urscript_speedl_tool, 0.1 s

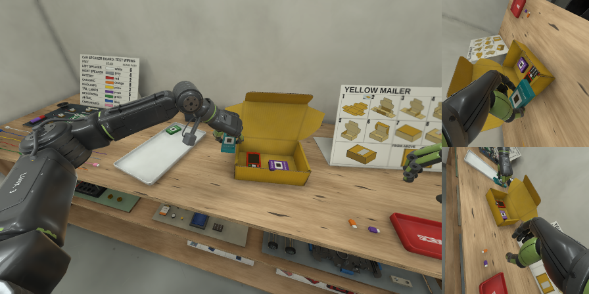R 391 262 206, 2 98 20, -54 -16 83, 37, tips 16 21 125, 20 72 125, 4 72 125, -12 73 122, -27 75 109. L 29 353 470, 5 89 46, -99 -1 13, 27, tips 16 -18 124, 15 -74 125, 6 -45 62, -10 -43 56, -22 -42 51. Base. Head 16 39. Camera 482, 0 63 78, 100 0 0

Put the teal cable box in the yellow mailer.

speedl(in_tool([0.000, 0.000, 0.000, 0.00, 0.00, 0.00]), a=5) # right
rq_move(158) # right
set_thumb([0.000, 0.000, 0.000]) # right
set_index([0.000, 0.000, 0.000]) # right
set_middle([0.000, 0.000, 0.000]) # right
set_ring([0.000, 0.000, 0.000]) # right
set_little([0.000, 0.000, 0.000]) # right
speedl(in_tool([0.001, -0.191, 0.014, 0.00, 0.00, 0.00]), a=5) # left
rq_move(224) # left
set_thumb([0.000, -0.021, 0.000]) # left
set_index([0.010, 0.019, -0.009]) # left
set_middle([0.000, 0.000, 0.000]) # left
set_ring([0.000, 0.000, 0.000]) # left
set_little([0.000, 0.000, 0.000]) # left
set_base([0.000, 0.000, 0.00])
set_head([0.00, 0.00])
